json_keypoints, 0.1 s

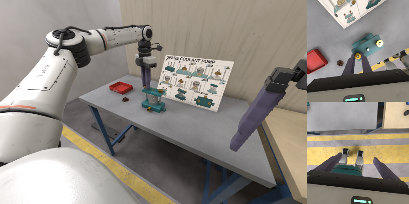R 317 -61 243, 0 0 -100, 0 -100 0, 128. L 541 438 140, 0 0 -100, -22 -97 0, 23. Base. Camera 138 56 407, 64 52 -57, 63 -78 0
{"right": {"points": [317.3, -60.9, 362.7, 317.4, 13.1, 242.7, 317.4, -134.9, 242.7]}, "left": {"points": [541.9, 438.1, 260.5, 536.6, 417.3, 140.4, 546.2, 459.3, 140.5]}, "base": [0.0, 0.0, 0.000]}

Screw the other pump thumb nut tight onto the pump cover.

{"right": {"points": [318.0, -61.0, 362.4, 318.0, 13.0, 242.4, 318.0, -135.0, 242.3]}, "left": {"points": [543.3, 437.8, 259.5, 532.7, 423.9, 139.5, 554.1, 450.5, 139.4]}}
